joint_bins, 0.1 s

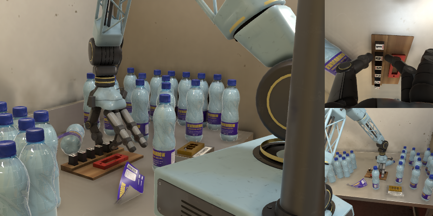R joints -16 38 -21 107 21 39 147, 700 0 47, 0 0 -100, -96 -28 0, 31, tips 0 -28 176, 30 122 159, 0 26 178, -30 125 157. Torso joints 526. Camera -251 572 395, 75 -63 -21, -64 -77 1

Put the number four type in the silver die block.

128 128 128 128 128 128 128 38 128 129 128 128 128 128 128 127 128 128 128 128 128
